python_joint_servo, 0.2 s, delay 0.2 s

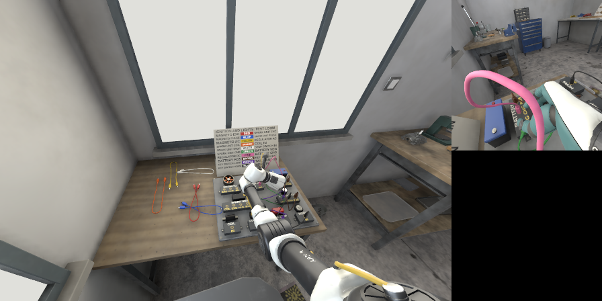R joints 33 6 46 -50 -82 156, 537 -441 92, 49 -49 -72, -70 -71 0, 13, tips 15 27 125, 16 67 125, 7 43 74, -10 40 66, -22 39 59. Torso joints 443. Base. Camera 67 -9 740, 76 -20 -62, -25 -97 1
arm.servo_j([0.573, 0.099, 0.797, -0.881, -1.432, 2.724])
arm.gripper.move(0.013)
arm.move_thumb(0.015, 0.027, 0.125)
arm.move_index(0.016, 0.067, 0.125)
arm.move_middle(0.007, 0.043, 0.074)
arm.move_ring(-0.010, 0.040, 0.066)
arm.move_little(-0.022, 0.039, 0.059)
torso.move(0.443)
base.move(0.000, 0.000, 0.000)

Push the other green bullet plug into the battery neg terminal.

arm.servo_j([0.497, 0.086, 0.977, -0.880, -1.510, 2.652])
arm.move_index(0.015, 0.068, 0.125)
arm.move_little(-0.021, 0.039, 0.059)
